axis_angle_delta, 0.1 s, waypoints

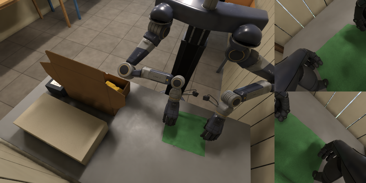R 404 33 826, -1 3 -100, 98 19 0, 41, tips 15 19 124, 21 75 125, 4 75 125, -13 76 121, -27 78 109. L 400 223 826, 0 -4 -100, -100 9 0, 42, tips 15 -19 124, 21 -75 126, 4 -76 125, -12 -75 122, -28 -78 109. Base. Camera 858 -24 1642, -55 -21 -81, -40 92 4

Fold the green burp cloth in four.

right position: 0.3 0.1 -1.9; rotation: 0.83 -0.08 -0.56 1.6; gripper: 4.2; thumb: 0.0 0.0 0.0; index: 0.0 0.0 0.0; middle: 0.0 0.0 0.0; ring: 0.0 0.0 0.0; little: 0.0 -0.1 0.0
left position: -0.1 0.0 -1.9; rotation: -0.64 0.21 -0.74 1.4; gripper: 4.2; thumb: 0.0 0.0 0.0; middle: 0.0 0.0 0.0; ring: 0.0 0.0 0.0; little: 0.0 0.1 0.0
base: -0.1 -0.1 0.0
